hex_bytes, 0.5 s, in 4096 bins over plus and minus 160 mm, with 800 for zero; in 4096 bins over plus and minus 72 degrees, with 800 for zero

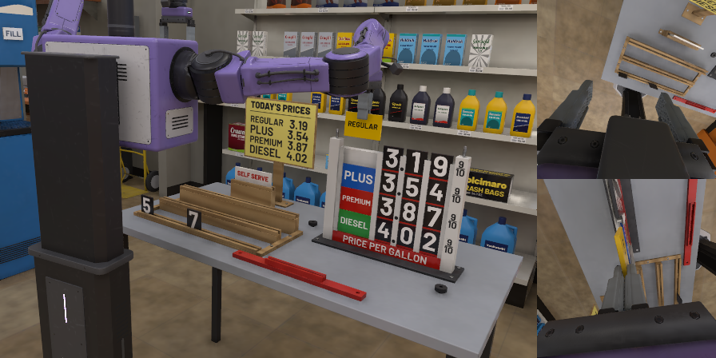R 273 161 1333, 0 100 0, -58 0 -82, 5. L -312 -5 1688, 0 100 0, 91 0 -42, 94. Base. Camera 558, 1 26 97, 100 -4 0

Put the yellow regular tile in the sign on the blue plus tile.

8087FF86A800800800F0D800800800800800800000800800800
